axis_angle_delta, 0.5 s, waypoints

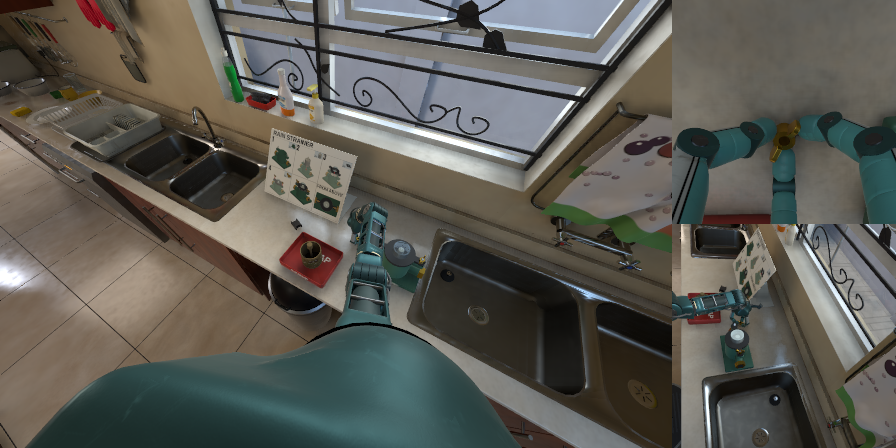R 611 151 16, 0 0 -100, -63 -78 0, 19, tips 0 -16 153, 18 10 152, -15 9 153. Base. Camera 98 30 799, 55 24 -80, 40 -92 0

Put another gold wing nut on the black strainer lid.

position: -0.1 -0.1 1.9; rotation: -0.15 0.03 -0.99 0.3; gripper: 1.4; thumb: 0.0 -0.1 0.0; index: -0.8 -0.4 0.0; middle: 0.1 0.0 0.0
base: 0.0 0.0 0.0
